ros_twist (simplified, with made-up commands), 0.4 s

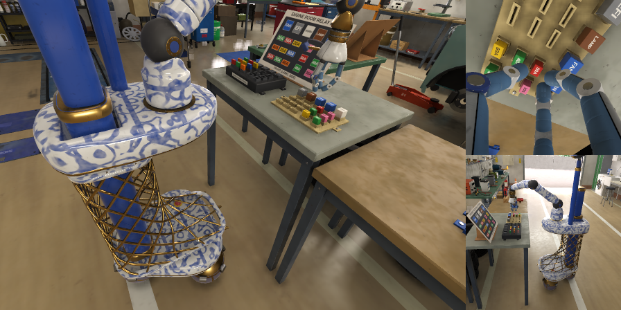R 553 -173 960, 0 1 -100, 100 2 0, 16, tips 0 -29 147, 8 5 147, -8 5 147. Base. Camera -129 -655 1254, 44 64 -63, 85 -52 7

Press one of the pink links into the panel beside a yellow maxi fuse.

twist: {linear: {x: 0.028, y: -0.156, z: -0.069}, angular: {x: 0.00, y: 0.00, z: 0.00}}
gripper: {position: 0.016}
thumb: {thumb_x: 0.000, thumb_y: 0.000, thumb_z: 0.000}
index: {index_x: 0.000, index_y: 0.000, index_z: 0.000}
middle: {middle_x: 0.000, middle_y: 0.000, middle_z: 0.000}
cmd_vel: {linear: {x: 0.000, y: 0.000}, angular: {z: 0.000}}
